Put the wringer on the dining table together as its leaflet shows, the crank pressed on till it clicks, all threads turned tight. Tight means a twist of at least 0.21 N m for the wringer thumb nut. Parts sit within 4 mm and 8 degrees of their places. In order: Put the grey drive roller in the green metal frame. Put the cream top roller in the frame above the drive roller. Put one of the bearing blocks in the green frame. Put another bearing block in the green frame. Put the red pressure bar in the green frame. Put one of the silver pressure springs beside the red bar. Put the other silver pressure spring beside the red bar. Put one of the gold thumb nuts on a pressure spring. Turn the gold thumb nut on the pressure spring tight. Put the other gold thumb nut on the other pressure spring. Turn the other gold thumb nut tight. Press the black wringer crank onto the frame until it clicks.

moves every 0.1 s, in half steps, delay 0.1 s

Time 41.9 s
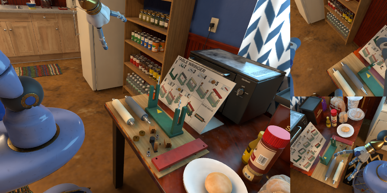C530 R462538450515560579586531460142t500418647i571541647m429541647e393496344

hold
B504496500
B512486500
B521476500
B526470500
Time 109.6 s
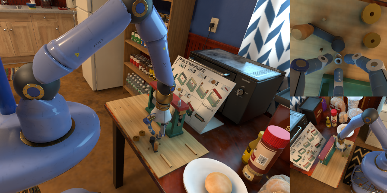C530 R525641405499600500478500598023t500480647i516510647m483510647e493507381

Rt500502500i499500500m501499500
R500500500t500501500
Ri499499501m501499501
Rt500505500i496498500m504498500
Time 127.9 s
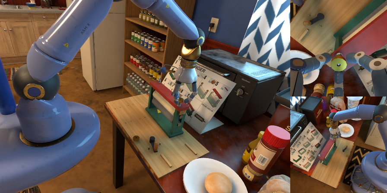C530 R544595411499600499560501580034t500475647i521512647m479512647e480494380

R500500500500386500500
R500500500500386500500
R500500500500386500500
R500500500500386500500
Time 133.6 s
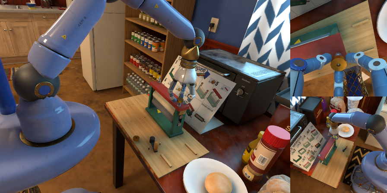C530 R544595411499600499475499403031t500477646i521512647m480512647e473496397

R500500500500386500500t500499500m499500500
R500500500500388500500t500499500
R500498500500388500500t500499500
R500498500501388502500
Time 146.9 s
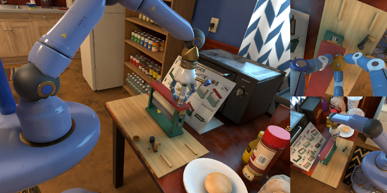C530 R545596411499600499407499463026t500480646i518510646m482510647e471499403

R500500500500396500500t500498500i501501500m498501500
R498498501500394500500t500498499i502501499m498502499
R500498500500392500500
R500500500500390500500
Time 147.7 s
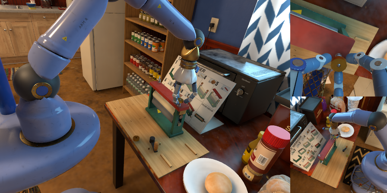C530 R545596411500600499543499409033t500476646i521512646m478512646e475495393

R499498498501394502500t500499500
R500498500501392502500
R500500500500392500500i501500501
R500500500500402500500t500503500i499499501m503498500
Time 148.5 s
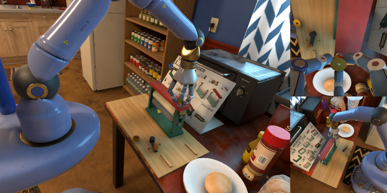C530 R545596411500600499600500506028t500478646i519511647m481511647e478494385

Rt500504499i495497498m507496497
Rt500512495i485492492m517490491
R500500500500508500500t500516492i482489488m521487488
R500500500500544500500t500515493i482490489
R500498500500580500500
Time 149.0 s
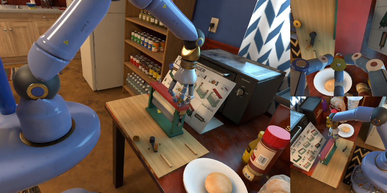C530 R545596411500600499600501502023t500480646i517509646m483510647e478494385

R501498502500594500500t500515493i481490489
R501498502502598499500t500517491i478489487m522486486
R500498500502598499500t500519490i476488485m524484484
R500498500500598500500t500520490i475487484m525483483
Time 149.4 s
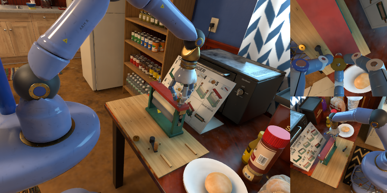C530 R545596411499600499585500447023t500480646i517509646m484511646e476495389

R501498502500600500500
R501498502499598498500i473489483
R501498502499584498500
R501498502500574500500i471491483m521482484
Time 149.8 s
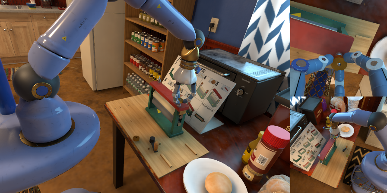C530 R544596411499600500525500403022t500481646i519507646m486511646e474496394

R502498499500570500500
R502498499500566500500t500519490i468493482m518479485
R498498501500540500500i469497484m518476484
Ri469500484m517474484
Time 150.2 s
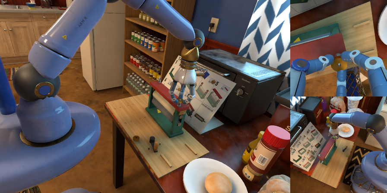C530 R544596411499600499464499407022t500482646i519502645m488515646e473497397

Ri468502484m516472484
hold
R497498499500504500500t501518490i467503484m515470483
R498498501500522500500t501518490i467504484
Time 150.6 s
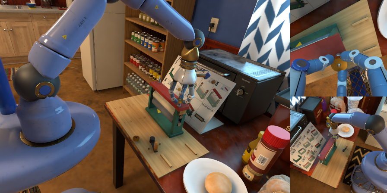C530 R544596411499600499458499409022t500482645i519502645m489515646e473497398

R498498501500542500500t501518490i467505484m514469483
R498498501500550500500
R498498501500554500500t501518490i467506484m514468482
R498498501500554500500
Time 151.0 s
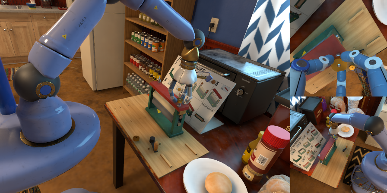C530 R545596411499600500437499423022t500482645i519502645m487514646e472497400

R496498501500548500500t501518490i467507484m515467482
R496498501500532500500t501518490
Rt501518490
Rt501518490
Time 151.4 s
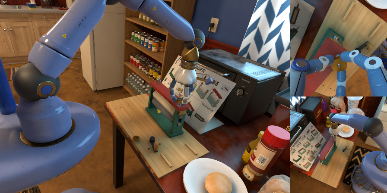C530 R545596411499600500415499447022t500482645i519502645m486515646e472498402

Rt502518490
Rt501514493i473504488m515475486
R496498501500496500500t500505498i492499497m506493497
R496498501500492500500t500499500i500501500m499500500
R496496501500490500500t500499500i501501500m498500500
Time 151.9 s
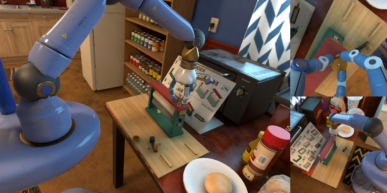C530 R545596411499600500416499446023t500482645i519501645m487515646e472498402

R498492501500490500500t500498500i500502500m497500500
R496474499500490500500t500498500i500503500m497500500
R486458496500484500500m498501500
R459468490498456501500t500495500i503506500m494501500
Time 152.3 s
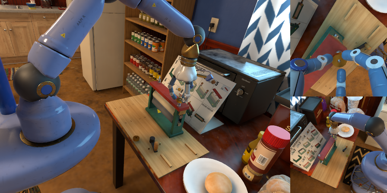C530 R544592412499600500421499438028t500479646i522503645m484516646e471497401

R432488483498426501500i503508500m494500500
R429504480500412500500t500495501i502508501m494499500
R436514482500408500500m496498500
R445520485498408501500i500503501
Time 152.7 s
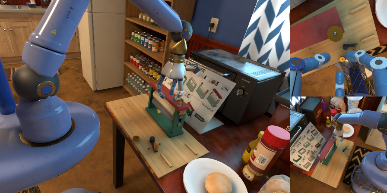C530 R530590408500600500467500406037t500474646i524511646m478515646e462488393

R450522488498406501500
R455526489501406502500i500501500
R457528488501406502500i500501500
R461530489498408501500
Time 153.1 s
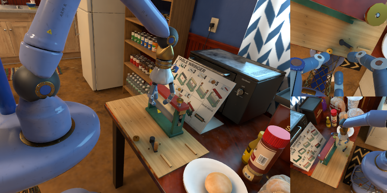C530 R520595405500600499530500404039t500473647i524513647m476514646e458484386

R464532490498406501500
R466534492501408502500
R468536491501408502500
R472540492500406500500
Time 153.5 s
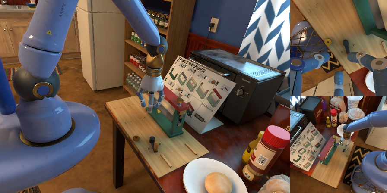C530 R511603403499600499589500455039t500473647i524514647m476514646e457483382

R475542493500406500500
R475546495500406500500
R477548494500408500500
R481552493500406500500
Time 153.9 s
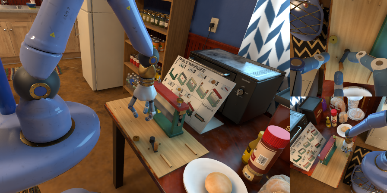C530 R505613402500600499597501526039t500473647i524514647m476514646e461484381

R484558495500408500500
R486566496500406500500
R489572497500410500500
R494566500500434500500
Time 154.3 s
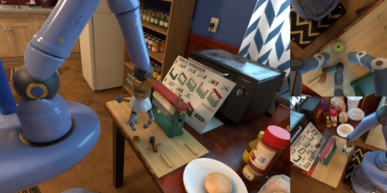C530 R502627400499600499555501584039t500473647i524514647m476514646e471489382

R496552499500458500500
R498530501500480500500
R500508500
hold
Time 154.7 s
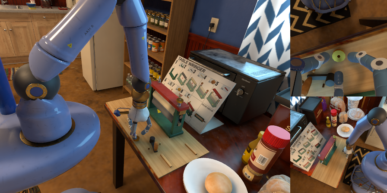C530 R501637401499600499530501595039t500473647i524514647m476514646e480496385

R500498500500500500500
hold
R500502500
R500516500
R500530500
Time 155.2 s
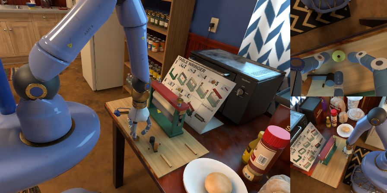C530 R501637401499600499530501595039t500473647i524514647m476514646e481497385

R500532500
R500526500
R499516498
hold
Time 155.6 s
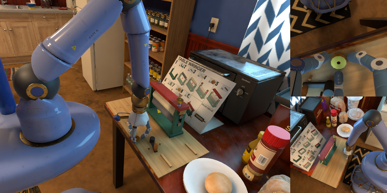C530 R501643401499600499530501595039t500473647i524514647m476514646e485502388

hold
Rt500503500i498499500m502499500
Rt500505500i496498500m504498500
Rt500505500
Rt500505500i496497500m504498500
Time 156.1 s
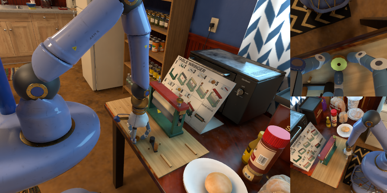C530 R501644400499600499530501595035t500475647i522513647m478513646e485502389

Rt500505500i496497500m504497500
Rt500505500i496497500
Rt500500499i499500500m504497500
Rt500503499i497498499m502499499
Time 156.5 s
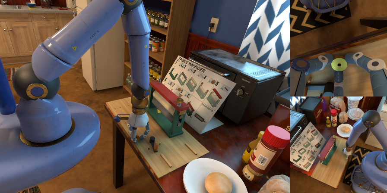C530 R501644400499600499530501595026t500480647i519511647m482511647e485502389

Rt500506497i493496496m506496497
Rt500510496i489494494m509495495
Rt500507497i492495496m507496496
Rm507496497
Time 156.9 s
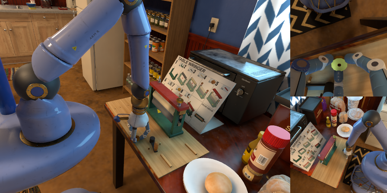C530 R501644400499600499530501595024t500481646i518510646m482510646e485502389

hold
hold
R500478500500496500500
R501452502500490500500
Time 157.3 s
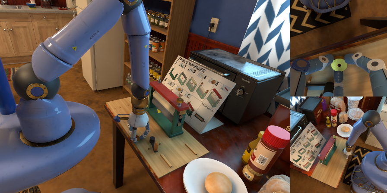C530 R501644400499600499530501595024t500481646i518510646m482510646e485502389

R502426508502474499500
R507408517500456500500t500507497m509495496
R511404528500440500500t500508497i491495496
R515406543500426500500t500509497i490494496m511494495
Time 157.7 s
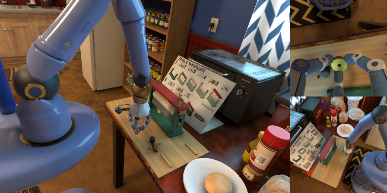C530 R502629402500600500510500599024t500481646i518510646m482510646e476492380

R523412554498416501500
R526418563498408501500i489494495
R528426571500404500500t500508496
R527434575500402500500
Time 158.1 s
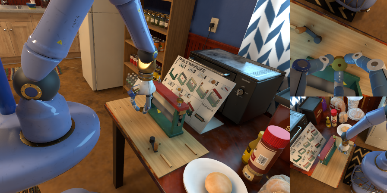C530 R506609414500600499450501587024t500482647i518510646m483511646e469486373

R529440579500402500500
R532446582498404501500
R535452586498404501500
R535458592500406500500
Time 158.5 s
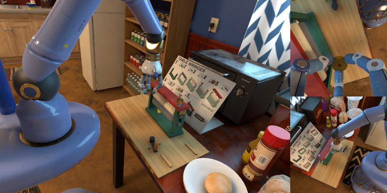C530 R513595431501600499405501530024t500482646i518510646m483511646e474489374

R536462596500412500500
R536466596500418500500
R536474596502428499500
R535484592502442499500
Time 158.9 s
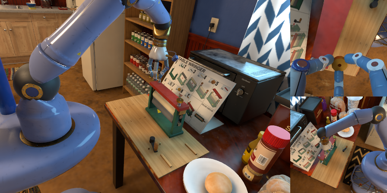C530 R521587451500600498407500463024t500482646i518510646m483511646e485500383

R528504569500460500500
R515520541501478497500
R506514519501492497500
hold
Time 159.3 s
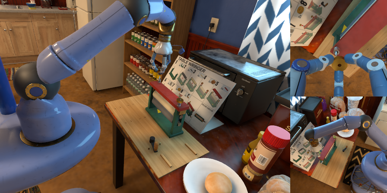C530 R526587466500600498424499435024t500482646i518510646m483511646e491512395

R500502500t500505498i492495496m507495496
R502500499502500499500
hold
R500502500i493496497m508496497
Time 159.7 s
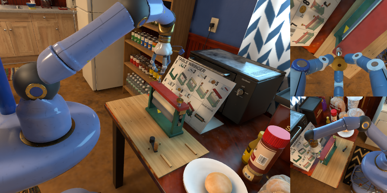C530 R527588467501600499424500435024t500481646i518510646m482510646e491512395

R500514500501500502500
R502524499
R502524499501500502500
R500518500
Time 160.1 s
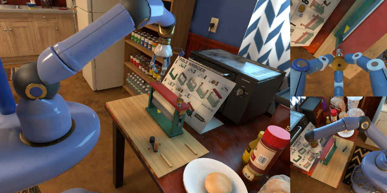C530 R527590467500600499424500435024t500481646i518510646m482510646e492513395

R500516500
R500514500
R500508500
hold
